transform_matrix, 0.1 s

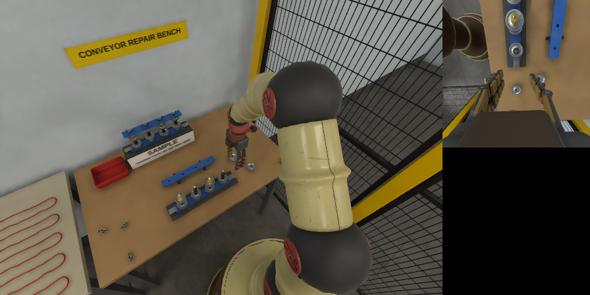R 538 -53 169, 0 1 -100, 96 27 0, 62. Base. Camera 47 169 937, 59 -19 -78, -30 -95 0
matrix: -0.266 0.964 -0.002 0.538 0.964 0.266 0.008 -0.053 0.008 0.001 -1.000 0.169; gripper: 0.062
base: 0.000 0.000 0.000

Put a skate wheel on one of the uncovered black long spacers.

matrix: -0.267 0.964 -0.003 0.553 0.964 0.267 0.004 -0.107 0.005 -0.002 -1.000 0.155
